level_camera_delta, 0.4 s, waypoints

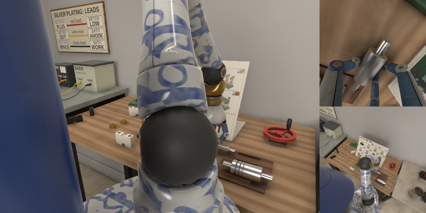R 160 368 630, 1 100 0, 62 0 79, 28, tips 0 -31 146, 9 14 141, -10 14 141. Base. Camera 383, -1 33 94, 100 4 0

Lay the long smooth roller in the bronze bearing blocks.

R490388507497498503485t500525490i490485491m511486491 B500500500
